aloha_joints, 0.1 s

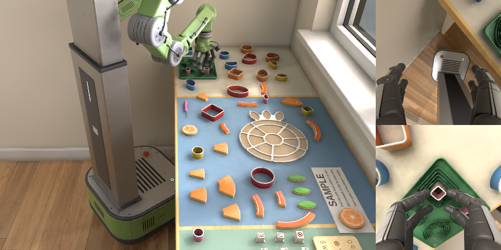R joints -22 -46 77 76 129 135 -38, 358 -87 30, 0 0 -100, -99 -16 0, 29, tips 19 -22 147, 18 23 147, -18 19 146, -18 -20 146. L joints -4 -67 61 118 120 148 -139, 239 186 67, 0 0 -100, 11 -99 0, 126, tips 18 74 147, 18 -74 147, -18 -74 147, -18 74 147. Torso joints 685. Base. Camera -647 -1241 825, 50 63 -60, 79 -61 2
[-0.069, -1.175, 1.073, 2.067, 2.099, 2.578, -2.432, 1.00, 0.018, 0.074, 0.147, 0.018, -0.074, 0.147, -0.018, -0.074, 0.147, -0.018, 0.074, 0.147, -0.378, -0.809, 1.347, 1.323, 2.259, 2.360, -0.665, 0.23, 0.019, -0.022, 0.147, 0.018, 0.023, 0.147, -0.018, 0.019, 0.146, -0.018, -0.020, 0.146, 0.685, 0.000, 0.000, 0.000]

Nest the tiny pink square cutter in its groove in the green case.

[-0.070, -1.175, 1.073, 2.067, 2.099, 2.578, -2.432, 1.00, 0.018, 0.074, 0.147, 0.018, -0.074, 0.147, -0.018, -0.074, 0.147, -0.018, 0.074, 0.147, -0.378, -0.811, 1.357, 1.321, 2.252, 2.370, -0.672, 0.27, 0.019, -0.025, 0.147, 0.018, 0.025, 0.147, -0.018, 0.023, 0.146, -0.018, -0.024, 0.146, 0.685, 0.000, 0.000, 0.000]
